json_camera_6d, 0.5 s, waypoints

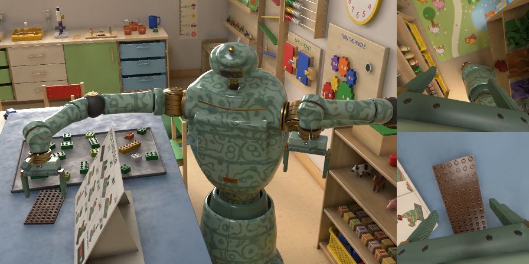R -512 206 1540, 2 95 31, -100 2 0, 110. L 335 122 1444, 0 90 43, -95 -14 30, 110. Base. Camera 893, 0 -90 -43
{"right": {"position": [-0.512, 0.206, 1.540], "rotation": [0.008, 0.312, -0.950, -1.000, 0.023, -0.001], "gripper": 0.110}, "left": {"position": [0.335, 0.122, 1.444], "rotation": [-0.326, 0.406, -0.854, -0.946, -0.136, 0.296], "gripper": 0.110}, "base": [0.000, 0.000, 0.000]}

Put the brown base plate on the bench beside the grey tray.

{"right": {"position": [-0.512, 0.211, 1.533], "rotation": [0.023, 0.416, -0.909, -1.000, 0.020, -0.016], "gripper": 0.110}, "left": {"position": [0.335, 0.122, 1.444], "rotation": [-0.326, 0.406, -0.854, -0.945, -0.137, 0.296], "gripper": 0.110}, "base": [0.000, 0.000, 0.000]}
